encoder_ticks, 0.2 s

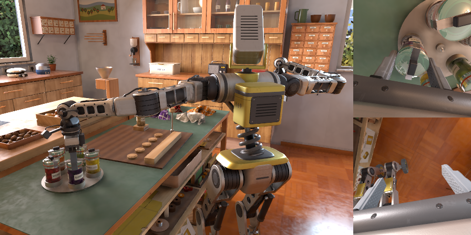R joints 10 86 10 128 -81 108 -140, 295 -359 228, 0 0 -100, 0 -100 0, 110. L joints 92 128 -99 68 91 -82 35, 5 726 102, 0 0 -100, 100 9 0, 58. Torso joints 405. Base. Camera -998 619 555, 92 -27 -28, -28 -96 1
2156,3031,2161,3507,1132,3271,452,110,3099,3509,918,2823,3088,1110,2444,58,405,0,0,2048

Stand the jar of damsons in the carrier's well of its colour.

2156,3031,2161,3507,1132,3271,452,110,3101,3508,913,2822,3088,1113,2444,46,405,0,0,2048
